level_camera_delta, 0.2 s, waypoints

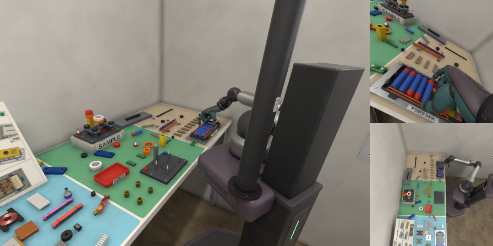R 148 449 979, -11 98 -17, -88 -2 47, 42, tips 16 7 125, 15 83 125, 6 45 62, -10 43 56, -22 42 51. Base. Camera 487, 3 41 91, 100 -6 0

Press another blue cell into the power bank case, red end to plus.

R498495501501500498503t499497500i500503500m500500500r501500500l501499500 B500500500
